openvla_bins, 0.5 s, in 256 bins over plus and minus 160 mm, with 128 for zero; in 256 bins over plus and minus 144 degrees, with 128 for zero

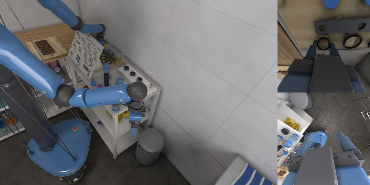R -28 149 773, -11 69 72, 4 73 -69, 94. L -389 -403 1560, -27 71 65, 41 70 -59, 45. Base. Camera 931, 11 -69 -72

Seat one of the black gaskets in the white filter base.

128 128 128 128 128 128 255 128 128 128 128 128 128 33 128 128 128
